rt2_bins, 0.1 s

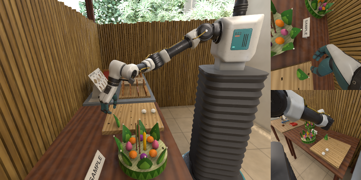R 371 -677 165, -34 -6 -94, 86 -43 -28, 26, tips 15 26 125, 24 67 125, 6 68 125, -10 40 66, -21 39 59. Base. Camera 959 -391 493, -91 -23 -33, -23 97 -4

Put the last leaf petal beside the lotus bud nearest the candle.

0 120 123 124 129 128 102 183 128 128 128 128 128 128 128 128 128 128 128 128 128 128 128 128 128 128
